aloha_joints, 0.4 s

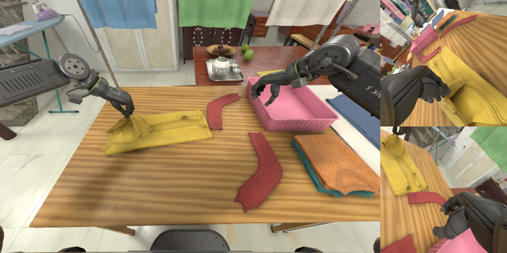R joints 85 65 -68 107 -91 70 -173, 526 -248 951, 0 1 -100, 82 57 1, 36, tips 13 15 104, 18 63 105, 4 64 105, -11 64 102, -23 66 92. L joints 108 59 -110 94 125 -63 -52, 511 239 888, -2 6 -100, -21 98 6, 0, tips 10 -43 103, 18 -39 104, 1 -42 106, -10 -38 102, -23 -40 91. Torso joints 581. Base. Head 0 48. Camera 132 0 1250, 67 0 -75, 0 -100 0
[1.891, 1.038, -1.914, 1.646, 2.184, -1.102, -0.914, 0.00, 0.010, -0.043, 0.103, 0.018, -0.039, 0.104, 0.001, -0.042, 0.106, -0.010, -0.038, 0.102, -0.023, -0.040, 0.091, 1.484, 1.140, -1.183, 1.868, -1.594, 1.225, -3.011, 0.45, 0.013, 0.015, 0.104, 0.018, 0.063, 0.105, 0.004, 0.064, 0.105, -0.011, 0.064, 0.102, -0.023, 0.066, 0.092, 0.581, 0.000, 0.000, 0.000, 0.001, 0.839]

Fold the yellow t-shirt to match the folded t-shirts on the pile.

[1.788, 1.138, -1.904, 1.641, 2.208, -1.057, -1.063, 0.00, 0.017, -0.071, 0.086, 0.016, -0.024, 0.096, 0.004, -0.031, 0.100, -0.010, -0.038, 0.102, -0.023, -0.040, 0.091, 1.484, 1.140, -1.183, 1.868, -1.594, 1.224, -3.011, 0.45, 0.012, 0.015, 0.104, 0.018, 0.063, 0.105, 0.003, 0.064, 0.105, -0.011, 0.064, 0.102, -0.023, 0.066, 0.091, 0.581, 0.000, 0.000, 0.000, 0.001, 0.839]
